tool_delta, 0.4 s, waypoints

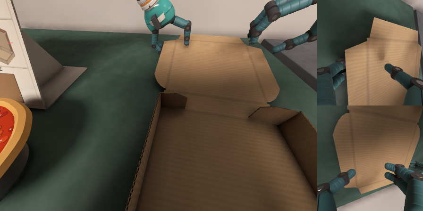R 267 109 296, -30 89 33, -94 -34 5, 64, tips 0 -41 140, 12 40 142, -12 40 142. L 62 168 421, 54 82 19, 83 -47 -31, 64, tips 0 41 140, 12 -40 142, -12 -40 142. Base. Head 0 50. Camera 217, 0 77 64, 100 0 0

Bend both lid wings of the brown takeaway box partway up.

R454440521491492498501t500500500i500501500m500500500 L500500500500500500499t500501500i500500500m500500500
